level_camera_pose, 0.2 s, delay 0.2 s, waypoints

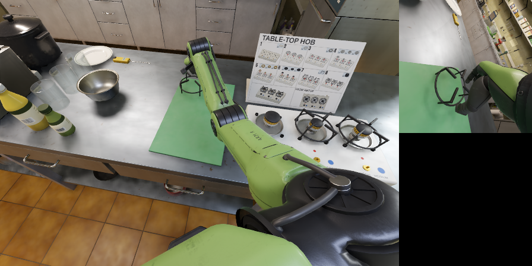R -13 496 682, 29 94 18, -53 0 85, 42, tips 15 8 124, 15 86 126, 6 44 74, -10 40 66. Base. Head -26 54. Camera 612, 0 81 58, 100 0 0
R497624421529594518447500585042t500500500i500500500m500500500r500500500 B500500500 E500500

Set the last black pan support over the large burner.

R497625421529594518447500585041t501501500m500500499
